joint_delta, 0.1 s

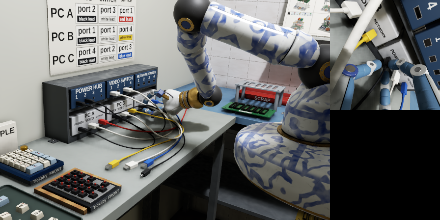R joints -24 67 -43 126 -12 -79 100, 618 -84 40, 94 5 -34, 22 -86 47, 15, tips 0 -16 146, 13 8 146, -13 7 146. Torso joints 511. Base. Camera -35 862 383, 50 -82 -29, -84 -54 6

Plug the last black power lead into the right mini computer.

R500498500512500490497513t500495501i504502501m493504501 B500500500
